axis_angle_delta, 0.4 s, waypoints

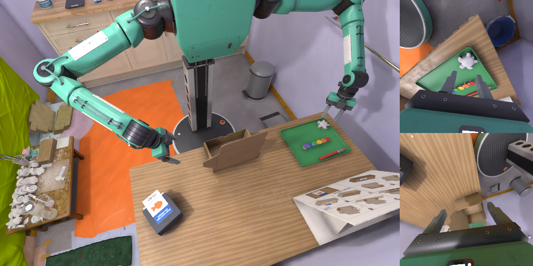R 476 -269 184, 0 49 -87, -99 14 8, 100. L 488 535 83, 20 -18 -96, 71 70 2, 47. Base. Camera 874 -264 896, -52 14 -84, 30 95 -3

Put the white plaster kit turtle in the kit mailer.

right position: 0.0 0.0 0.0
left position: 1.1 -1.1 -6.3; rotation: -0.82 0.28 -0.50 0.8; gripper: 5.4
base: 0.0 0.0 0.0
